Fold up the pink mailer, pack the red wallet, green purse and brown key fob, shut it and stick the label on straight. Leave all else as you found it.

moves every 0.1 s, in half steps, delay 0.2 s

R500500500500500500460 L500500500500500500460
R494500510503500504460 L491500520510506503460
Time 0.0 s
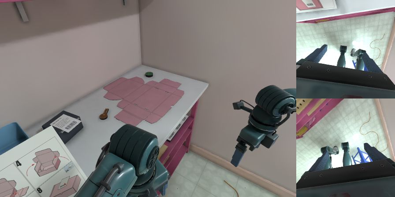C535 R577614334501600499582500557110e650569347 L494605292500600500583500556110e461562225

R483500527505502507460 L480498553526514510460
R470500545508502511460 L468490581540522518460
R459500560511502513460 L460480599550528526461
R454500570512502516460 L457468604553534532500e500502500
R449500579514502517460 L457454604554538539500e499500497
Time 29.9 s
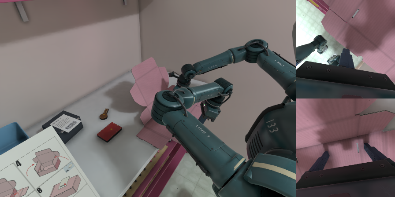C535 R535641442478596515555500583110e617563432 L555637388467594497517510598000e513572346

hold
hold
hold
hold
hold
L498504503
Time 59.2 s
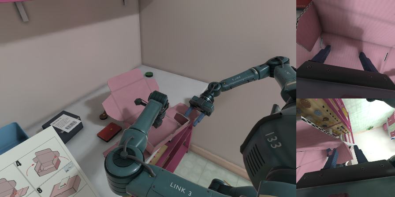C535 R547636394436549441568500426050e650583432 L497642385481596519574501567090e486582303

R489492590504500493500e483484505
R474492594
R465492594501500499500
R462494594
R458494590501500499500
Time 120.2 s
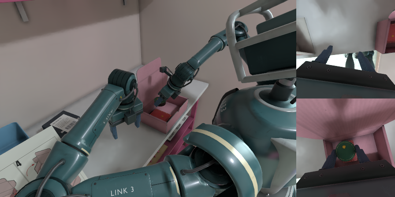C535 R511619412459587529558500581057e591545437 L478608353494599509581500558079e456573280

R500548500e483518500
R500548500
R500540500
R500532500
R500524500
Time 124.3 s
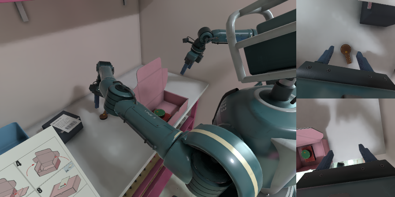C535 R550603464472594520557500582080e639555444 L438631410483595474416500554071e475573355

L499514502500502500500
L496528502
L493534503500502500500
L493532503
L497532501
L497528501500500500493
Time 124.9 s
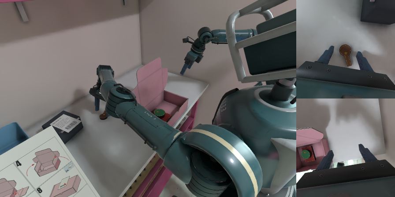C535 R550603464472594520557500582080e639555444 L437636411483595474417500556071e476576356

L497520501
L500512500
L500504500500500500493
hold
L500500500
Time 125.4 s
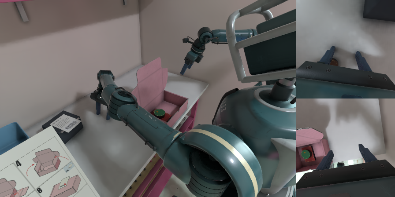C535 R550603464472594520557500582080e639555444 L437642411483595474417500556060e476579357

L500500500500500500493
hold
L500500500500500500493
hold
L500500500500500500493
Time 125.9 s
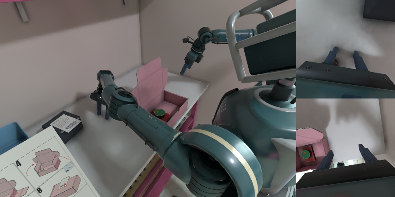C535 R550603464472594520557500582080e639555444 L436642411483595474417500556046e477580357

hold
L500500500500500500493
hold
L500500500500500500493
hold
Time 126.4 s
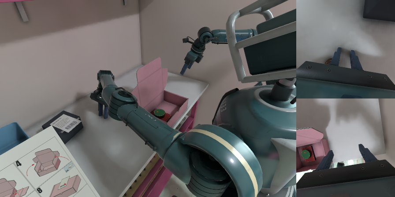C535 R550603464472594520557500582080e639555444 L437642411483595474417500556028e477580357

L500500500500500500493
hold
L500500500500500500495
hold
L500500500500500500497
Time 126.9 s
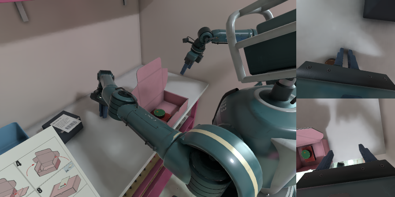C535 R550603464472594520557500582080e639555444 L437642411483595474417500556010e477580357

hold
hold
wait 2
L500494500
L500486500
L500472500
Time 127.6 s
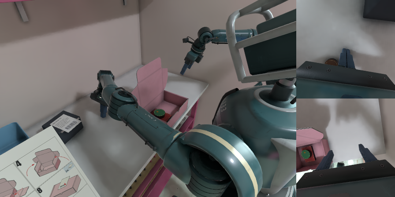C535 R550603464472594520557500582080e639555444 L437642411483595474417500556000e477580357

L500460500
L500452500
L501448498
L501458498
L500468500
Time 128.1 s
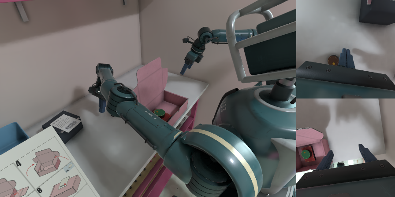C535 R550603464472594520557500582080e639555444 L436632411483595474417500556000e476575356

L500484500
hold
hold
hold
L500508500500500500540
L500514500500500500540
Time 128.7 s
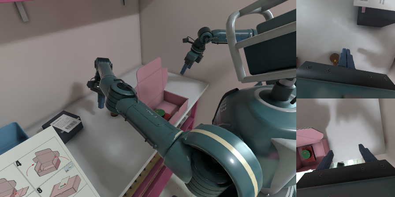C535 R550603464472594520557500582080e639555444 L437626411483595474417500555000e477572356

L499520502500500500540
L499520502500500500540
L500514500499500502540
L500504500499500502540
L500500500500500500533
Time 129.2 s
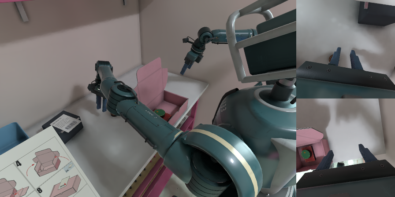C535 R550603464472594520557500582080e639555444 L437631411483595474417501555035e477574356

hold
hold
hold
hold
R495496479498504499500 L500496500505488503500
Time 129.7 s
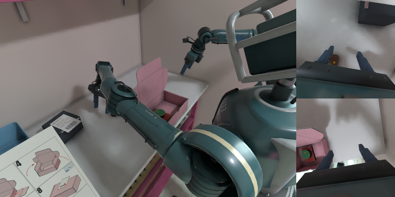C535 R550603464472594520557500582080e639555444 L437631411483595474417500556072e477574357

R488492458495508497500 L500492500509472504500
R484488435495510494500 L500488500511458505500
R481486422495512494500e467464492 L503486502513448506500
R479482410495512494500e459458489 L504484505514440507500
R476480404495514494500e453458487 L504482505517436507500
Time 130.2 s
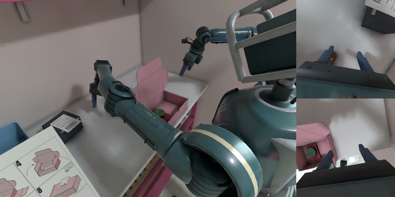C535 R547601454476595518562501578080e636552444 L437629411485596476406494534072e475573355

R474482403493514493500e447458486 L504484508515436506500
R477482402493512493500e445458482 L505484506514436505500
R477484407492512494500e446462480 L509484508514434505500
R478484415493512495500 L506484509514434505500
R483486433495510494500 L508486510512434503500
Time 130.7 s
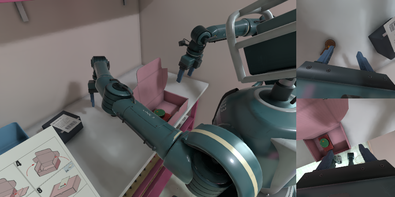C535 R541595428484597516572500570080e623540440 L438624413491598483405486473072e474570353

R489490449496508495500 L508486510512434501500
R493496471497504498500 L507484512512434501500
R497500491497502501500 L508484513510432500500
L509486511508434498500
R501500503 L509488511508434498500
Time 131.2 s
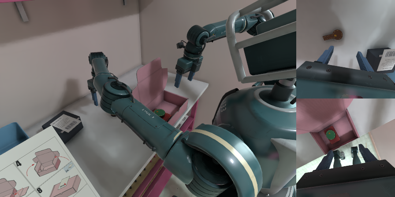C535 R537593413489598514577499564080e612533435 L440620416496599491440490421072e474568352

L509488511508434498500
L509486511508434496500
L508486513508434496500
L507488512506432495500
L508488510505432493500
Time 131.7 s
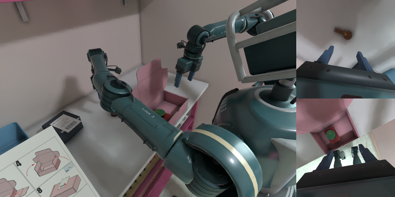C535 R537593414489598513577500564080e612534435 L442617419501600498498498400072e474567352

L508488510505434493500
L509488508505438493500e496486492
L507490507504442491500
L504492505503452492500
L502494504502464494500
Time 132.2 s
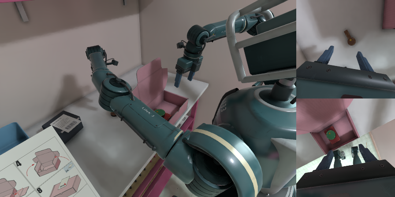C535 R537593414489598513577500564080e612534435 L445613422505600505556501417072e474565351

L501496503501482498500
L500500500500494500500
hold
L500500500
hold
